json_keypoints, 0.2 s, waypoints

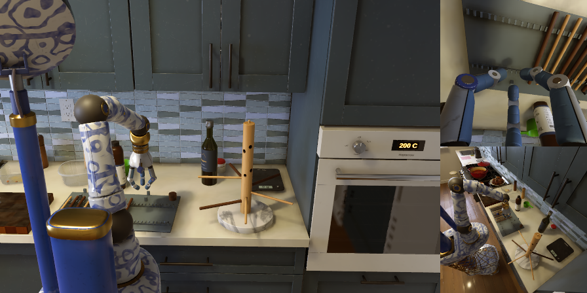R 449 12 142, 5 3 -100, 32 95 4, 23, tips 0 -20 146, 17 10 146, -17 9 146. Base. Camera -969 -372 906, 92 5 -38, 6 -100 1
{"arm": {"points": [443.1, 8.9, 261.9, 442.0, -8.4, 141.2, 455.7, 32.6, 143.0], "thumb": [0.0, -20.1, 146.4], "index": [17.0, 9.7, 146.3], "middle": [-16.8, 9.4, 146.2]}, "base": [0.0, 0.0, 0.000]}

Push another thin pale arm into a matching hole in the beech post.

{"arm": {"points": [433.5, 64.8, 235.8, 432.7, 45.5, 115.5, 436.8, 88.4, 116.3], "thumb": [0.0, -20.4, 146.2], "index": [16.8, 10.0, 146.2], "middle": [-17.0, 9.9, 146.1]}}
